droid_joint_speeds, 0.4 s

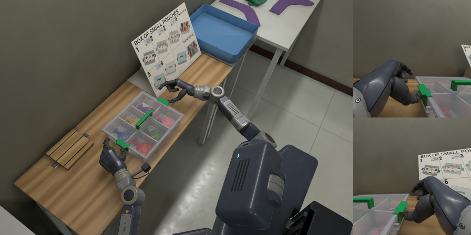R joints 86 55 -71 72 135 -46 -41, 561 -422 87, 56 69 -46, 78 -23 59, 37, tips 15 11 124, 15 82 126, 6 44 74, -10 40 66, -21 39 60. L joints 25 39 -76 100 -28 -39 104, 565 -81 87, 54 -70 -46, -78 -22 -59, 37, tips 15 -11 124, 15 -82 125, 6 -43 74, -10 -40 66, -22 -39 59. Torso joints 425. Base. Camera 99 337 1086, 28 -54 -79, -83 -55 9

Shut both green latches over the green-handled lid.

[0.00, 0.00, 0.00, 0.01, 0.00, 0.01, 0.00, 0.62, -0.001, 0.001, 0.003, 0.000, 0.000, 0.000, 0.000, 0.000, 0.000, 0.000, 0.000, 0.000, 0.000, 0.000, 0.000, 0.01, 0.03, -0.03, 0.00, -0.01, -0.01, 0.05, 0.62, 0.000, 0.000, 0.000, 0.000, 0.000, 0.000, 0.000, 0.000, 0.000, 0.000, 0.000, 0.000, 0.000, 0.000, 0.000, 0.001, 0.000, 0.000, 0.000]
